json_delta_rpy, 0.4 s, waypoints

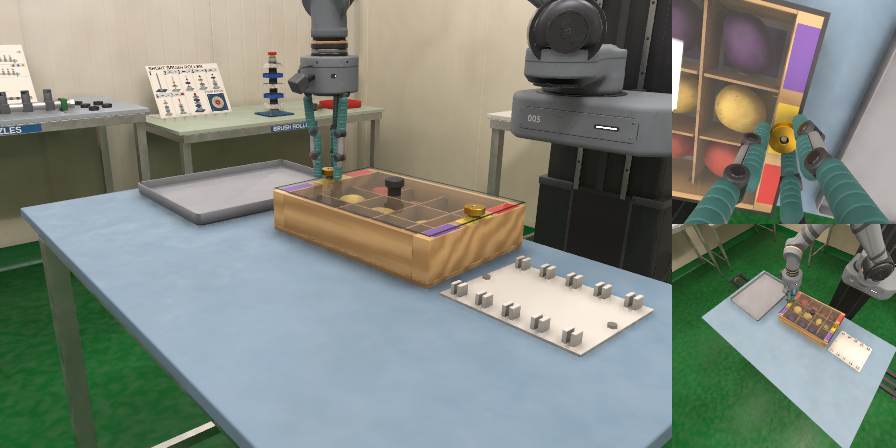R 431 -257 92, 0 0 -100, 86 -51 0, 27. Base. Camera 1074 562 336, -59 -74 -32, -78 63 0

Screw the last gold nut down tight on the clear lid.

{"arm": {"rotation": {"roll": 0.3, "pitch": 0.0, "yaw": -55.6}, "grip": 0.00}, "base": {"forward": 0.0, "left": -0.2, "turn_left": 0.0}}
